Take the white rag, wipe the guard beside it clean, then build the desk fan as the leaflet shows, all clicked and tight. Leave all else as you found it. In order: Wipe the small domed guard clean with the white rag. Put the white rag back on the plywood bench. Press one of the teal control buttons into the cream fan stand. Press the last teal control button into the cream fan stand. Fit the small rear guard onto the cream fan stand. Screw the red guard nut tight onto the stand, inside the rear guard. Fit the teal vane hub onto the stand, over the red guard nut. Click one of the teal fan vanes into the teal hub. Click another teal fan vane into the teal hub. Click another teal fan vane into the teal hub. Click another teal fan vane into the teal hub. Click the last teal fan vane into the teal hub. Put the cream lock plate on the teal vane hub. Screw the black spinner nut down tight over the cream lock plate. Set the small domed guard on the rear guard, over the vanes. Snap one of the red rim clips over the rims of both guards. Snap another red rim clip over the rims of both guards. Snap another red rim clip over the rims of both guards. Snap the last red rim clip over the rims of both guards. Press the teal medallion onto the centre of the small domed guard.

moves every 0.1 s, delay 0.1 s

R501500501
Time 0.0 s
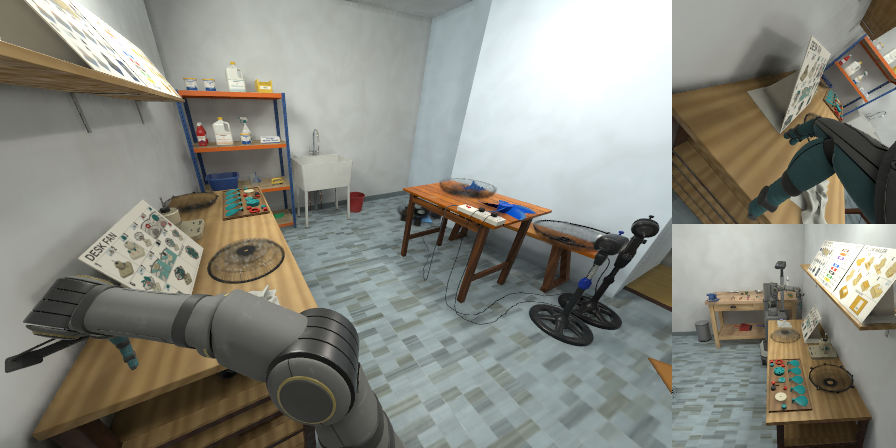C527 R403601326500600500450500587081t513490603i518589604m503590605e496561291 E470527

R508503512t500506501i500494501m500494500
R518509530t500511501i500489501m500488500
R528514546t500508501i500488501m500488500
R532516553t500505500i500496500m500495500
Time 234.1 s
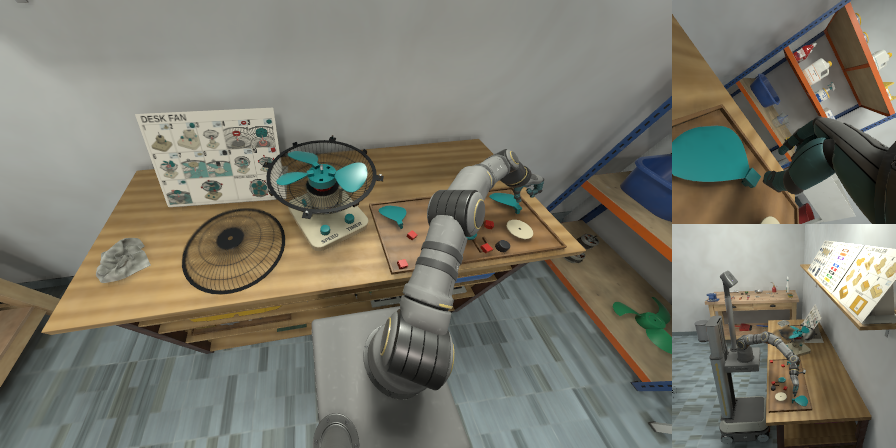C553 R656633381538592487592465518017t513519605i513560605m505537562e560586324 E491553

hold
hold
R499499500
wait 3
R499511499
R498520498
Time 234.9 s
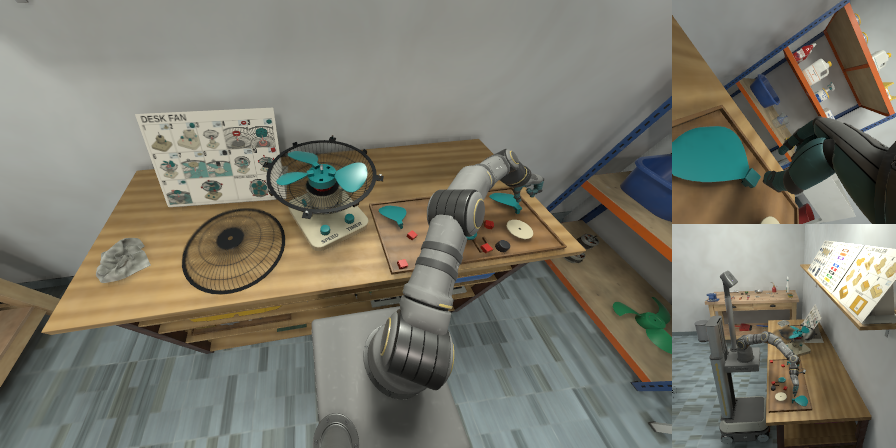C553 R656633381538592487592465518017t513519605i513560605m505537562e560586325 E491553

R498525498
R499520499
R500516500
R500511500
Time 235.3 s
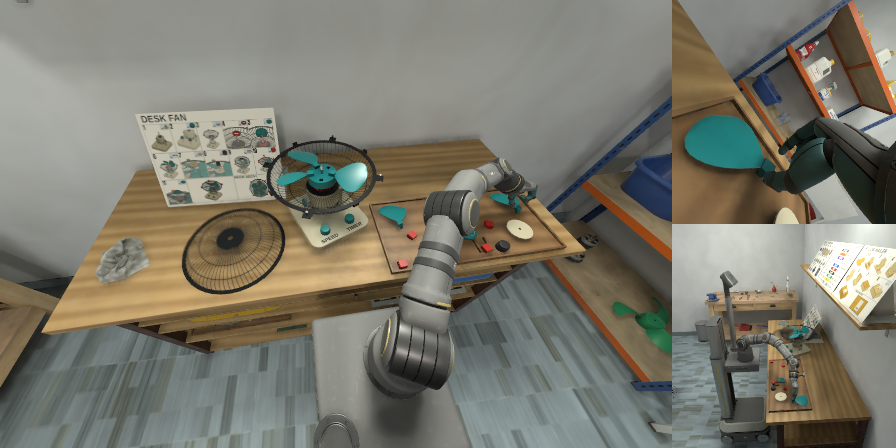C553 R656641380538592487592465518017t513519605i513560605m505537562e559588326 E491553

R500507500
hold
hold
Rt500503500i500498500
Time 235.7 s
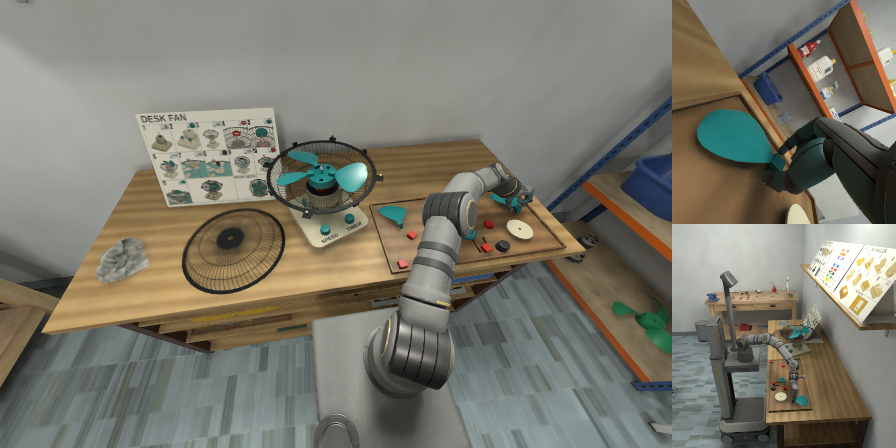C553 R656643380538592487592465518017t513519605i513560605m505537562e559589326 E491553

Rt500506500i500496500
Ri500496500
Rt500505500i500495500
Rt500504500i500495500
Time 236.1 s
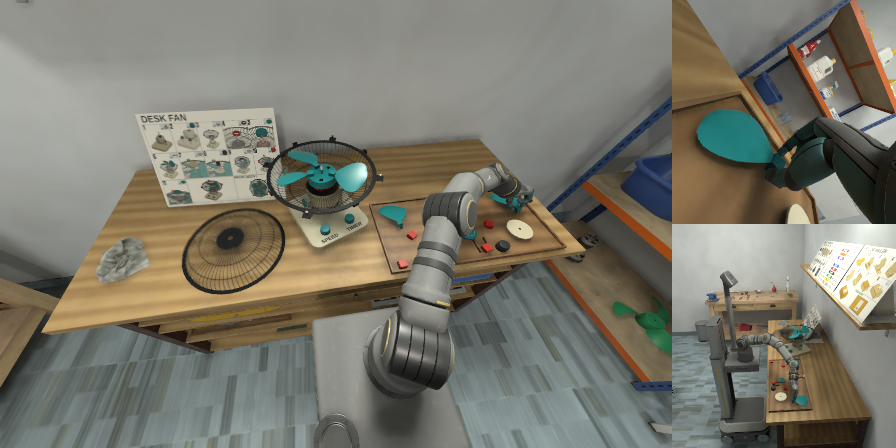C553 R656643380538592487592465518009t513524605i513556605m505537562e559589326 E491553

Rt500504500i500495500
Rt499505500i500495500
Rt500501500i500499500
Rt500506498i501493498m500500499
Rt501512495i502487495m500500497
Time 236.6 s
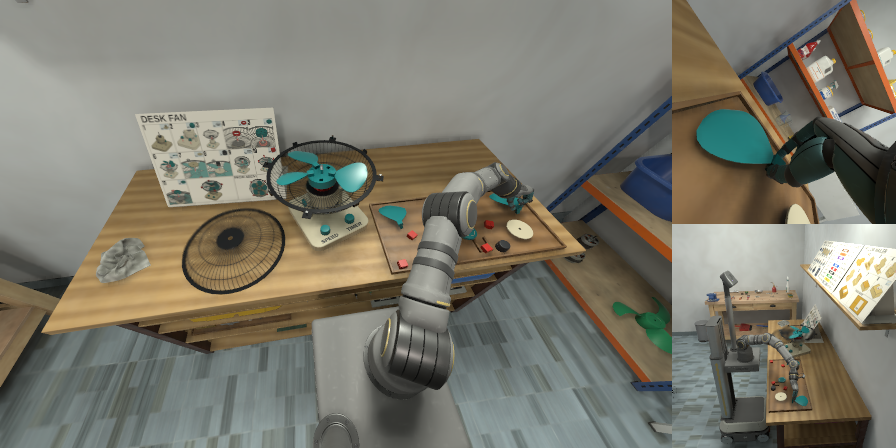C553 R656643380538592487592465518006t513527605i513553606m505537562e559589326 E491553

Rt502516494i503484494
Rm500500497
Rt501516494i502485494m500500497
hold
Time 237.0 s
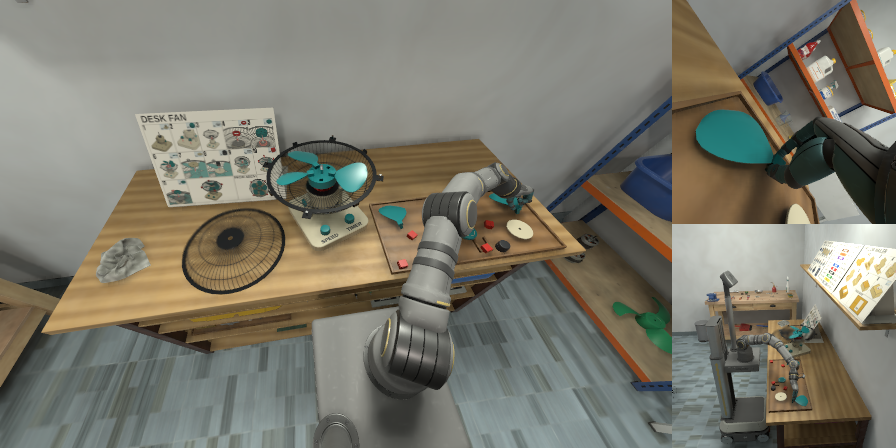C553 R656643380538592487592465518003t513528604i514551605m506537559e559589326 E491553

Rm500500497
hold
R498496500500499501500
R491480500500495501500t502515495i503484494m500500498
